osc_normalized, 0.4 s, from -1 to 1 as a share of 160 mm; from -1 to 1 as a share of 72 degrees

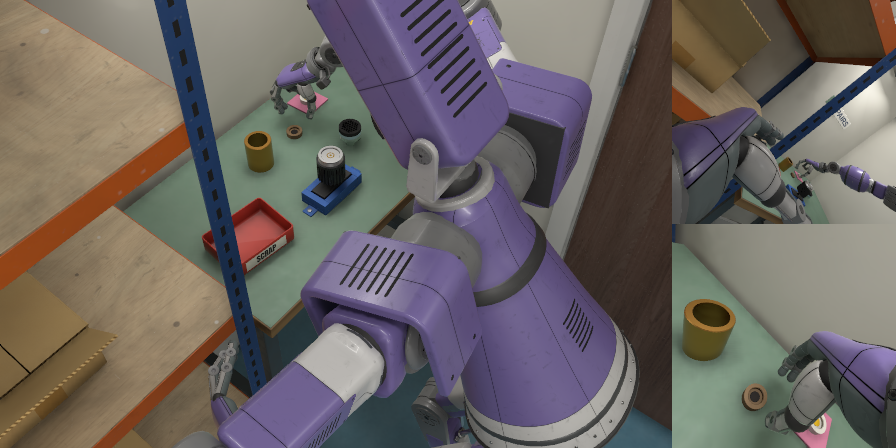R 600 -398 54, 0 0 -100, 99 14 0, 50, tips 15 14 125, 23 79 126, 6 79 126, -10 40 66. L 230 243 230, 4 -100 -3, -100 -4 -8, 96, tips 15 12 123, 21 -106 124, 4 -106 125, -13 -107 122. Base. Camera -139 626 1170, 34 -54 -77, -86 -50 -3

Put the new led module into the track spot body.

[0.041, -0.138, 0.038, -0.001, 0.000, -0.224, -0.04, 0.000, 0.000, 0.000, 0.000, 0.000, 0.000, 0.000, 0.000, 0.000, 0.000, 0.000, 0.000, 0.000, 0.000, 0.000, 0.000, 0.000, 0.000, -1.00, 0.000, 0.000, 0.000, 0.000, 0.000, 0.000, 0.000, 0.000, 0.000, 0.000, 0.000, 0.000, 0.000, 0.000, 0.000]
